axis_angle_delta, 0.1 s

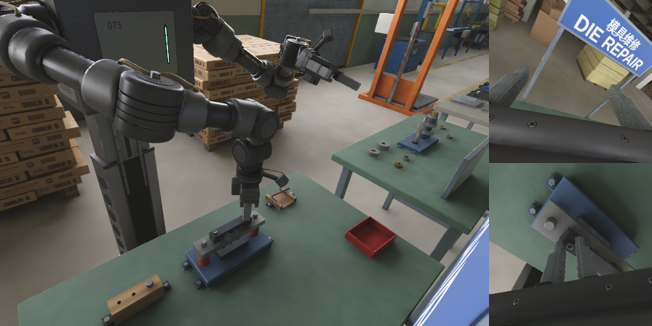R 495 41 133, 0 0 -100, 68 -73 0, 16. L 576 273 485, 92 -39 -7, -35 -87 34, 110. Base. Camera 828 -402 670, -52 65 -55, 75 66 6

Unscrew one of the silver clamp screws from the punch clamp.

right position: 0.0 0.0 0.0; rotation: 0.00 0.00 -1.00 34.0
left position: 0.0 0.0 0.0
base: 0.0 0.0 0.0
